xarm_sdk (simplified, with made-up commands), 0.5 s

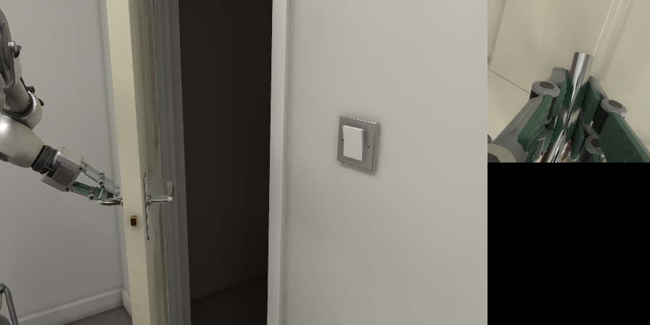R 716 375 1017, 72 -38 -58, 48 -34 81, 15. Camera 209 -524 1371, 71 65 -27, 68 -74 0
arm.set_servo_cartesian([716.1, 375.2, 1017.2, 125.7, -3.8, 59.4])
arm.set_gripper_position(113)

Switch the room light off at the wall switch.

arm.set_servo_cartesian([716.9, 376.4, 1020.3, 125.3, -4.9, 60.3])
arm.set_gripper_position(304)
